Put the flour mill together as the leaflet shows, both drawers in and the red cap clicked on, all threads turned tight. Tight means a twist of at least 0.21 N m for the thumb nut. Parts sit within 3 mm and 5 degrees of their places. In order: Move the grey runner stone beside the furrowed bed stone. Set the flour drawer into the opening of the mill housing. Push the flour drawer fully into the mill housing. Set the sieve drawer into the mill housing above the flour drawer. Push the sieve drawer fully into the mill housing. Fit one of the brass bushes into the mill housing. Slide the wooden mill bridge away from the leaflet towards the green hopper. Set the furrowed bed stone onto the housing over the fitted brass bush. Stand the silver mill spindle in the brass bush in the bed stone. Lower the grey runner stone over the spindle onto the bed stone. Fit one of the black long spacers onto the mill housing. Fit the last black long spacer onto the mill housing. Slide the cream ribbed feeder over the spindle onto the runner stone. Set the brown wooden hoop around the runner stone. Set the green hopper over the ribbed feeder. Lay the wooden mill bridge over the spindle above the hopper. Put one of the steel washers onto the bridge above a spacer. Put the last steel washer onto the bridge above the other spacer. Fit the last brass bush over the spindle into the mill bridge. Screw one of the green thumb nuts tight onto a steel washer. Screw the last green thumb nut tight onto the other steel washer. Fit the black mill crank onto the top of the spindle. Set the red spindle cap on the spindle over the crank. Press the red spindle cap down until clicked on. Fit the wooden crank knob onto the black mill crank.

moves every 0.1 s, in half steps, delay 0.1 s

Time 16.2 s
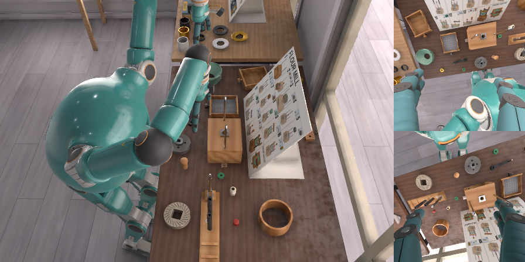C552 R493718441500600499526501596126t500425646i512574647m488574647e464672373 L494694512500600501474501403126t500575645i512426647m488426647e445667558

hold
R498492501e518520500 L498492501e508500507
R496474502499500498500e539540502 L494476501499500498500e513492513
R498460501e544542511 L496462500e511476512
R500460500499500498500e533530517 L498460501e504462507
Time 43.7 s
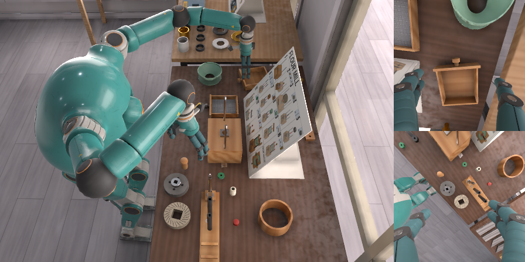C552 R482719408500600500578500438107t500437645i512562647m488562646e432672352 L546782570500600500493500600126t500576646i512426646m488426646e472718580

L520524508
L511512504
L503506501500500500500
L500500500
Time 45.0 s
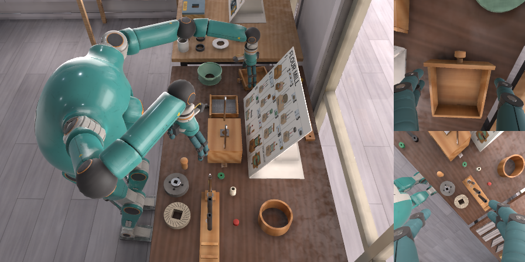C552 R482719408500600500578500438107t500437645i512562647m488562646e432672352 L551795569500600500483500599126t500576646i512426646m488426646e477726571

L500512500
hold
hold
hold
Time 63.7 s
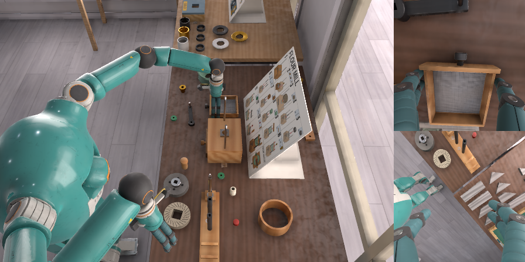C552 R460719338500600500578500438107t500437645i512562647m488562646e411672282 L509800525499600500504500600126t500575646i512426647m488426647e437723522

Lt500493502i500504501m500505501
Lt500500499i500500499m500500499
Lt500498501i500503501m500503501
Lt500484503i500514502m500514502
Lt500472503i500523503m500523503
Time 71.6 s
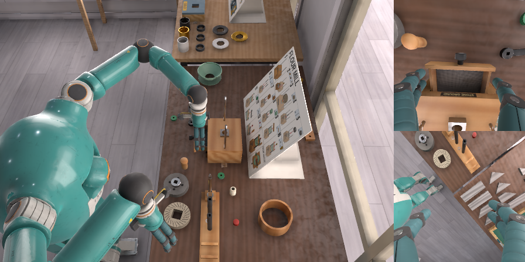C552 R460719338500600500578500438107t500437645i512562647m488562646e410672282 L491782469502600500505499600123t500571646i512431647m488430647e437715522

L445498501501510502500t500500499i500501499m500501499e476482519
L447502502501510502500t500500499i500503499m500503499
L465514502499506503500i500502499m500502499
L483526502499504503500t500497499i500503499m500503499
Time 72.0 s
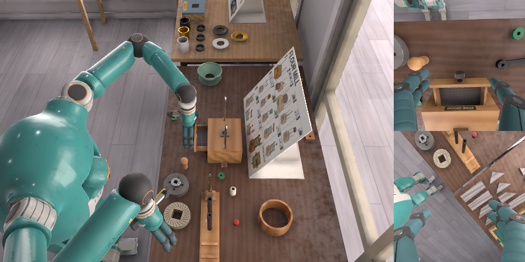C552 R460719338500600500578500438107t500437645i512562647m488562646e411672282 L480782470501600501512499599112t500566646i512437647m488437647e432712526

L504526500t500495501i500504501m500504501
L522520500t500485502i500512502m500512502
L538512499t500498500i500502500m500502500
L546504497t500494500i500505500m500506500
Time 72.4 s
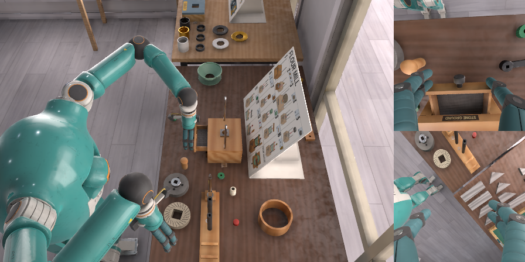C552 R460719338500600500578500438107t500437645i512562647m488562646e411672282 L482787470500600501513499599095t500556647i512444648m488444648e433714526

L546500497t500507498i500494499m500494499
L539500498m500495499
L529500499
L520498499t500502500
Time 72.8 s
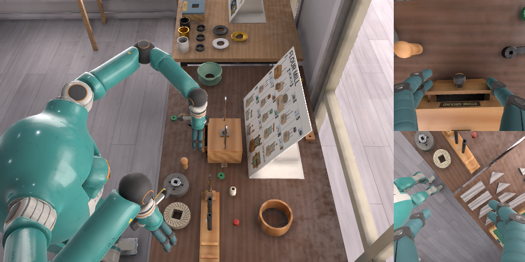C552 R460719338500600500578500438107t500437645i512562647m488562646e411672282 L491787469500600501513499599104t500561645i512441647m488440647e438717522

L515498499
L513500500
L509500500
hold
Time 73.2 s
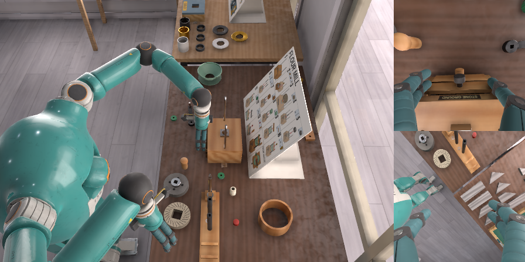C552 R460719338500600500578500438107t500437645i512562647m488562646e411672282 L494787469500600501513499599106t500562646i512440647m488439646e440717520

hold
hold
R499502494500496500500 L489488501
R496502488500492500500 L474472502t500495500i500503500m500505500
R495500489500492500500 L468448507500504500500t500487500i500511500m500512500
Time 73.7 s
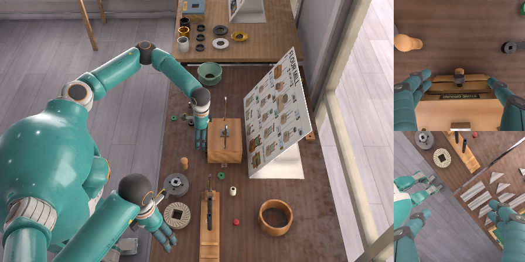C552 R459720337500600500580500440107t500437645i512562647m488562646e410673282 L492785470500600501513499599106t500562646i512440647m488439646e439717520

R494500492 L469428518500512500500i500511500m500512500
R498500496500498500500 L465430533500528500500i500511500m500512500
L461442542500546500500t500496500i500511500m500512500
R500500500 L459450543501560502500t500497500i500511500m500512500
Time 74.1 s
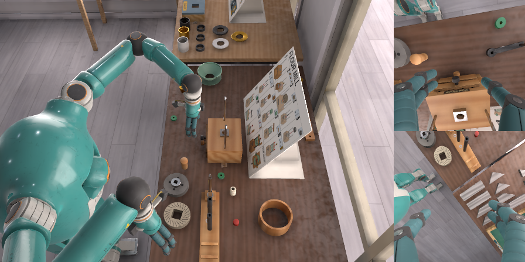C552 R459720336500600500582500442107t500437645i512562647m488562646e409674281 L485771475501600501528499596080t500550646i512452647m488453646e432710526

L462456540501568502500t500495500i500511500m500512500
L467460537500572500500t500492500i500512500m500512500e455470523
L471462535500572500500t500491500i500510500m500505500e454472519
L472462532500572500500t500491500i500505500m500505500e458474515
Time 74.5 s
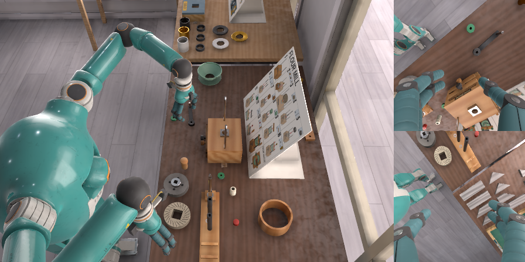C552 R459720336500600500582500442107t500437645i512562647m488562646e409674281 L477762483501600501571499570060t500543646i512465647m488467647e421703532

L471464531501574502500t500489500i500504500
L472464530503574501500t500490498i500509498m500510498
L473466531500572500500t500497500i500502500m500502500
L473464531500570500500t500495499i500503499m500503500
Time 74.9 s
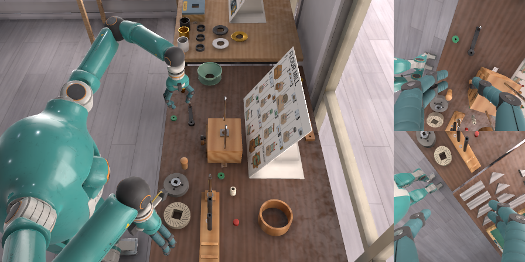C552 R459720336500600500582500442107t500437645i512562647m488562646e409674281 L471754490501600501597499522041t500531645i512473646m488473646e412698535

L472464532500572500500t500499501i500497501m500497501
L472464530500574500500t500499500
L472464530501572502500
L473464531503572501500i500499500
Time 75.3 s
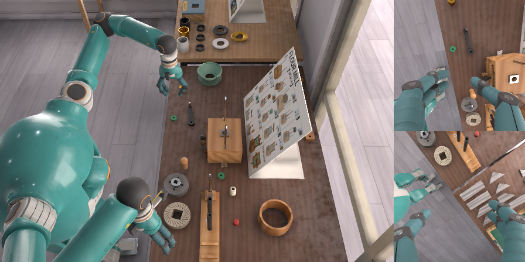C552 R459720336500600500582500442107t500437645i512562647m488562646e409674281 L464746497501600501595500469042t500530645i512471647m488472647e402694537

L473464531500572500500
L472464530500572500500
L472464530500572500500
L472466530500572500500
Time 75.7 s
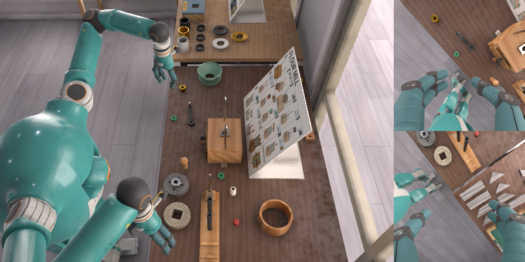C552 R459720336500600500582500442107t500437645i512562647m488562646e409674281 L458738504500600501565500424042t500530645i512471647m488471647e393691538

L473464531500574500500
L473464531502572499500e469498500
L472464532502572499500
L472466532501574502500
